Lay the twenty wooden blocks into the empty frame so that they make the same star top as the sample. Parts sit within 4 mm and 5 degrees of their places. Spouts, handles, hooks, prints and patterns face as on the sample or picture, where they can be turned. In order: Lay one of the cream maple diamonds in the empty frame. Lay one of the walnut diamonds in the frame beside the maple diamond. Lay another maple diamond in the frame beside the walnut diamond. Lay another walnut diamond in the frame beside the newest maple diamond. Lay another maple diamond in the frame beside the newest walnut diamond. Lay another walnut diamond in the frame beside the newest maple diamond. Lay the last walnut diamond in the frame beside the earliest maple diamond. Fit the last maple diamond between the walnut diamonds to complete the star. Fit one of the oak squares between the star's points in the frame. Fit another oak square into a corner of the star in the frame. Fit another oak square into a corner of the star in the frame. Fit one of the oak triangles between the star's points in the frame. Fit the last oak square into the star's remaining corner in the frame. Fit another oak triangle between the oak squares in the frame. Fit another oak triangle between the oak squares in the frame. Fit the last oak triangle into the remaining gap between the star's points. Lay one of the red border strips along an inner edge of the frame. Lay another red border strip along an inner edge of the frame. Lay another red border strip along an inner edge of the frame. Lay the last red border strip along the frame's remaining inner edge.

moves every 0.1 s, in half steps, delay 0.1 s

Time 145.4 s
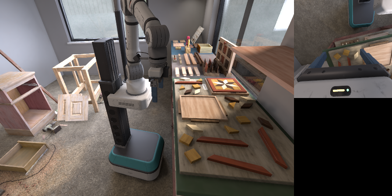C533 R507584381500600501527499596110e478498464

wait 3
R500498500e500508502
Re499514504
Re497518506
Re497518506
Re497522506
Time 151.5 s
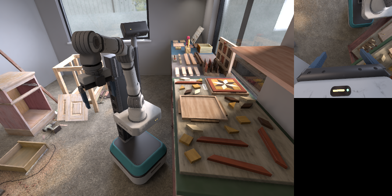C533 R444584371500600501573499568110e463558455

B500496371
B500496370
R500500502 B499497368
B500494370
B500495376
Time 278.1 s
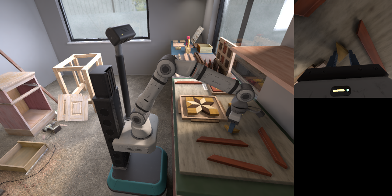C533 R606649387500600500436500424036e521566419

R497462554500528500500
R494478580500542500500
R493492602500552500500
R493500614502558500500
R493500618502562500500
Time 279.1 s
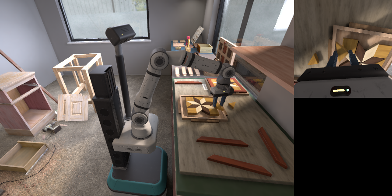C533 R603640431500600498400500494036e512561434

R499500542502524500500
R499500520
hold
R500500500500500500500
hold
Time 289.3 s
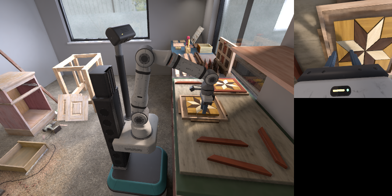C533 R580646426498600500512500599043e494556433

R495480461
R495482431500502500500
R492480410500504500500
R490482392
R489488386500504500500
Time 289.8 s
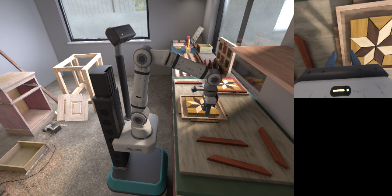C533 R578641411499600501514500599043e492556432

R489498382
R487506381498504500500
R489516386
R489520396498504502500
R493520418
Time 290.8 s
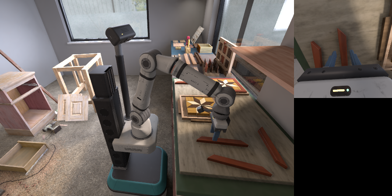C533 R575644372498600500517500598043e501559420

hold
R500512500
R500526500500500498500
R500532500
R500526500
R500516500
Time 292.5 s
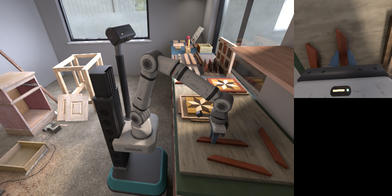C533 R575651372499600500517500598027e503559419

R500488500
R500466500
R499446510
R497440526
R494450548
R489464567500498500500
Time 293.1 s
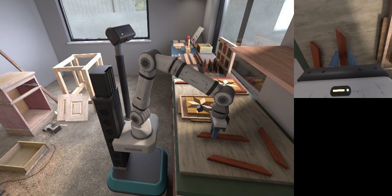C533 R575643374499600500517500598027e500558422

R487476585
R487484597502496500500
R487492601502496500500
R487500603502496500500
R487508599
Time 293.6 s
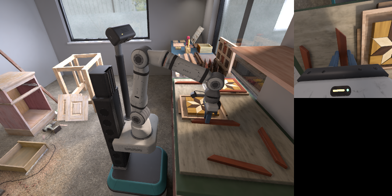C533 R572637395499600500515500599027e489556430

R490516593500496498500
R490518579
R492514561
R495510538
hold
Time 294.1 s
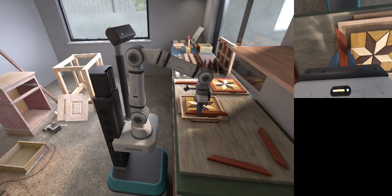C533 R569640416500600500513500599027e481555434

hold
hold
hold
R502508500500498500500
R502518500500498502500
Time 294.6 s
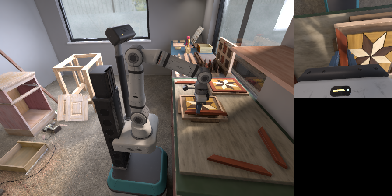C533 R568641418500600500513500599027e481555434

R502522502
R500518502
R499510506
R501508508
R501508508
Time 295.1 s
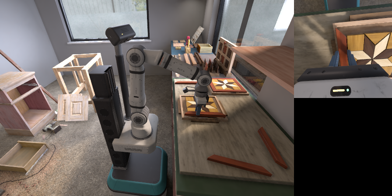C533 R569645419499600500512500599027e483555434

R500512502
R500510498
R500508498
hold
hold
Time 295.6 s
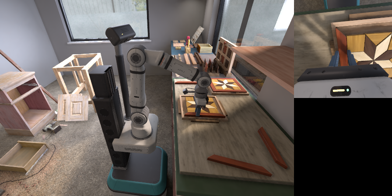C533 R569647420499600500512500599027e484555434

hold
R500500500500500500510
R500500500500500500506
hold
hold
hold
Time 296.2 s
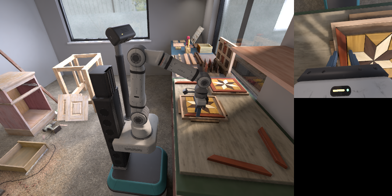C533 R569647420498600500512500599035e484555434

hold
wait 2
R500488500
R499478496500500500509
R501476480
R505482460500502500500
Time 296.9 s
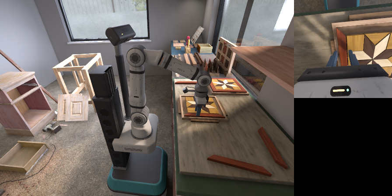C533 R569645419499600500512500599040e483555434

R511484435500506500500
R511482413500508500500
R514480393500510500500
R515482385500510500500
R518488381500510500500
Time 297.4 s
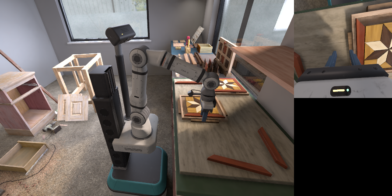C533 R572640399499600501518499598042e488556432

R516492381498510500500
R516498381498510502500
R515504383498510500500
R517512383500508500500
R517516383500508500500
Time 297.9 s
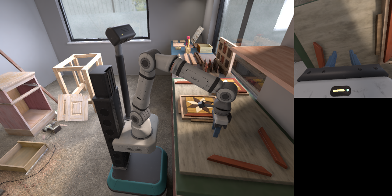C533 R576639370499600501526499596042e500559421

R517520389498510500500
R513520399498510500500
R510516421498506500500
R508512442498504500500
R504506470
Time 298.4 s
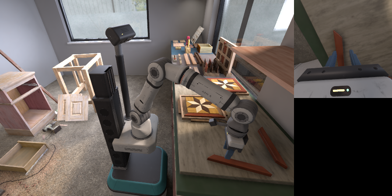C533 R580644345499600501533499595042e512565406

hold
R500500500500500500500
hold
hold
R500512502
R498526502
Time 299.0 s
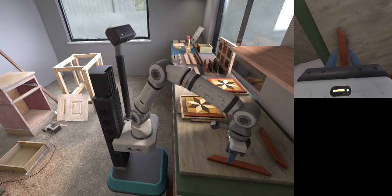C533 R580644343499600501533499594042e513567403

R498532500
R500526500
R500518500
R500510500
R500504500
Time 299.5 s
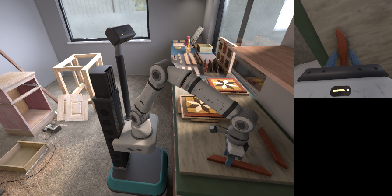C533 R580651343499600501533499594042e514567403

hold
hold
hold
R500500500500502500460
hold
hold
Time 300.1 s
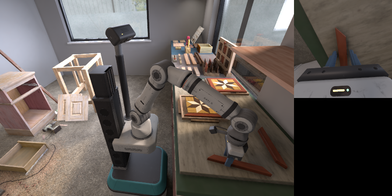C533 R580651343499600501534499594042e514567403

hold
hold
hold
R498488500
R498466500
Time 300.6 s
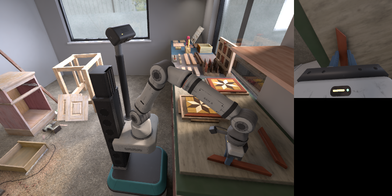C533 R580651343499600501534499594026e514567403

R497448510498502500500
R497444526498508500500
R491454551500516500500
R486468573500524500500
R482480592500530500500
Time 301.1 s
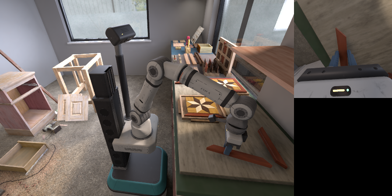C533 R578640350499600500541500591026e510564407

R480484604500534500500
R478486608502536500500
R480486610502536500500
R480488610502536500500
R479490612500536498500
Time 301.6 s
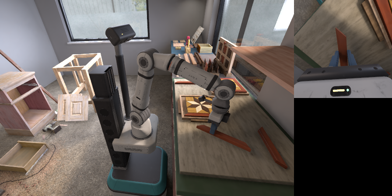C533 R573636376498600500566501575026e498558422

R480494610500536498500
R480496610502538500500
R480498610502538500500
R480498610502536500500
R477500612502536500500
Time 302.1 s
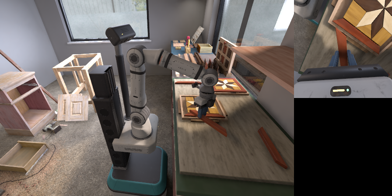C533 R568635404499600500587501550026e484555433

R480504610502536500500
R479508612502536500500
R479510612502536500500
R481510613502538500500
R481512611502538500500
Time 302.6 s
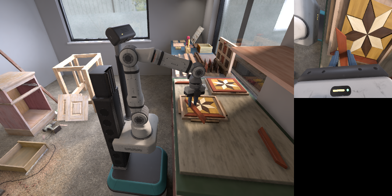C533 R562637431499600500598501520026e473555435

R480512608502536500500
R481514602502532500500
R485512587502528500500
R489510567502522500500
R495504542500514500500
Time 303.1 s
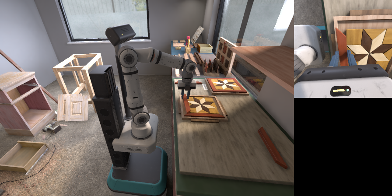C533 R557640455499600501600501492026e471556433

R497502520
hold
hold
hold
R501508496502500500500
R501518494
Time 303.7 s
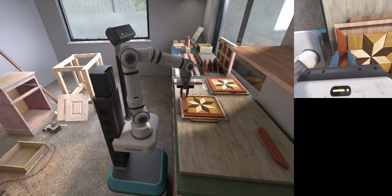C533 R556641459499600500599501488026e472556432

R501522496
R502518498
R504510499
R508506499
R506508499
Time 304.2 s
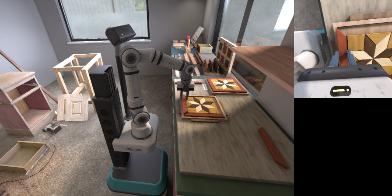C533 R557645458499600501599502488026e473555433

R504512499
R500510500
R498508502
hold
hold
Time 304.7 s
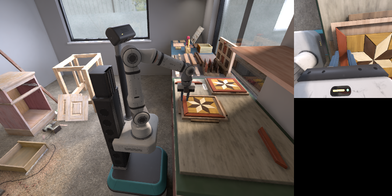C533 R557647459499600501599501488026e475555433

hold
R500500500500500500510
R500500498500500500506
hold
hold
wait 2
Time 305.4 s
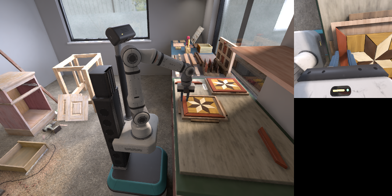C533 R557648458499600501599501488027e475555433

hold
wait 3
R500488500
R502478498500500500509
R512480487
R526490473
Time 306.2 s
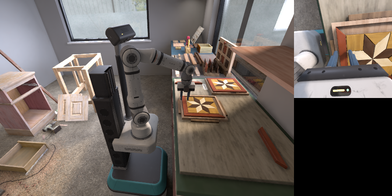C533 R558645458499600501599501488039e474555433

R546498454
R562500440500502500500
R574500427
R579500422498504500500
R579500418
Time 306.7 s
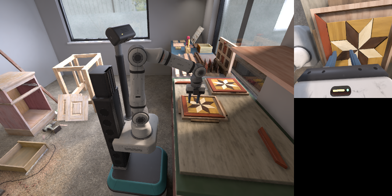C533 R572644445499600502599502487041e483555435

R581502418
R581500418500502498500
R581500418
R579500418498502498500
R581500420498502500500
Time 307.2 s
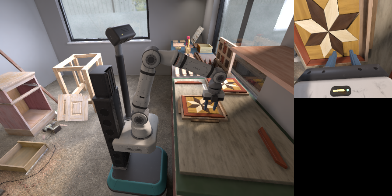C533 R592644424499600502599501485041e502558433

R581500420498504500500
R581502418
R579502418
R579500420500502500500
R581500420500504500500
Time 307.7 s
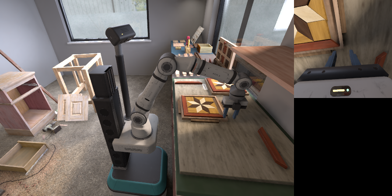C533 R612645404499600502598502483041e523566425

R581500420
R581502420498502498500
R579500420498502498500
R575500423
R570500430500502500500
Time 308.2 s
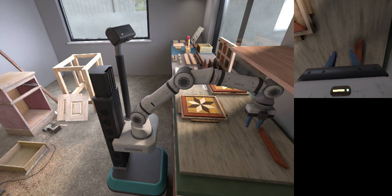C533 R633644384499600502598501480041e543581414

R555500447
R539500463
R519498480498502498500
hold
R500498500
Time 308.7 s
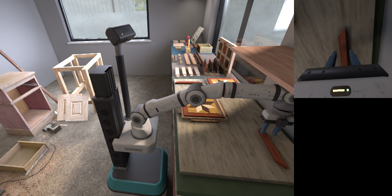C533 R643645373499600502598501479041e558601405

hold
hold
R500514500
R498526500500498500500
R498530500
R498524500
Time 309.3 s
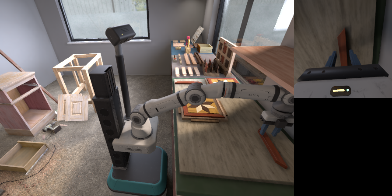C533 R643647373499600501598501479041e557600405

R500518500
R500510500
R500504500
hold
hold
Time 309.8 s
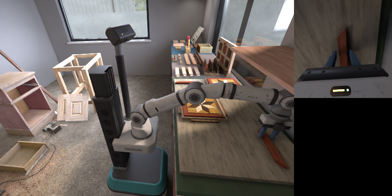C533 R643651373499600501598501479041e557599405

hold
R500496500
R498496498500500500460
R498496498
hold
hold
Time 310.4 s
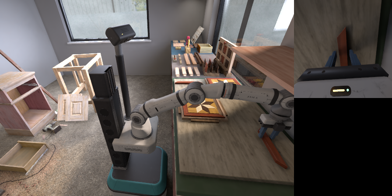C533 R643651373499600501598501479039e557599405

hold
hold
R500496502
R500480502
R499460504
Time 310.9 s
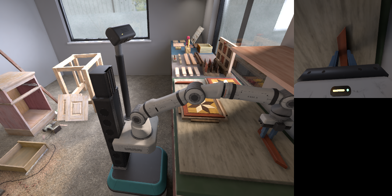C533 R643651373499600501598501479026e557599405

R492448513500494500500
R482450530500486500500
R467470550500476500500
R455492565500470500500
R447508578500464500500
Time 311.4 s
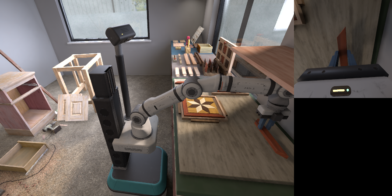C533 R639641380499600501600501491026e553593408

R445508584500460500500
R442500587500460500500
R442494587500460502500
R442490587500458502500
R444492586500458500500
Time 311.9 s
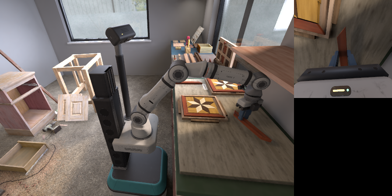C533 R624642401499600501597501525026e536575421

R442490585502460500500
R442486587502460500500
R444476587500458500500
R444468587500458500500
R442474587500460502500
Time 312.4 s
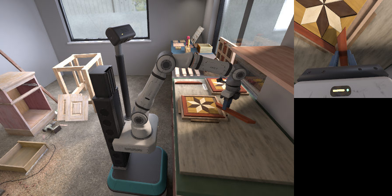C533 R610638423499600500581500558026e521565430

R442488587502460502500
R442500587502460500500
R444504587502460500500
R444506587500458500500
R444510587500458500500
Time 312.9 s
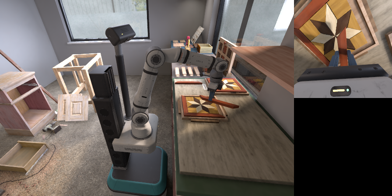C533 R595637445498600501556500583026e507559436

R442510585500460500500
R442510585502460500500
R447512582502462502500
R450512574500464500500
R462510560500472500500
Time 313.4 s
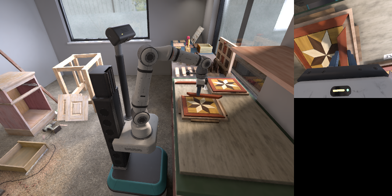C533 R581639466498600500524500597026e497557440

R472504543502480500500
R487502521
R495500507
R500500500500500500500
hold
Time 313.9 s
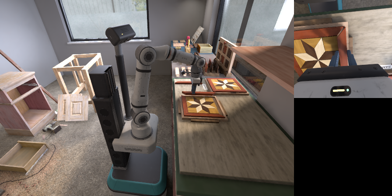C533 R576641473498600500512500599026e494557441

hold
R498508500
R496518499498500498500
R496520499
R498516500
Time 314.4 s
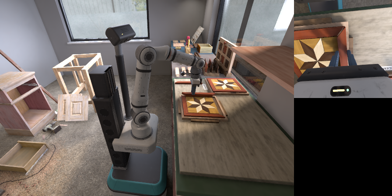C533 R576643473499600500512501599026e494557441

R500510498
R499508494
R499508494
R499512496
R500512500
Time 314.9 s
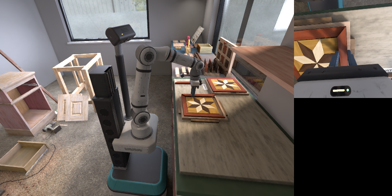C533 R576646472499600500512501599026e494557441

R500508502
hold
hold
hold
R500500500500500500510
R500500500500500500506
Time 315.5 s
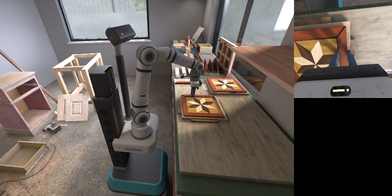C533 R576647473499600499512501599026e495557441

hold
hold
hold
hold
hold
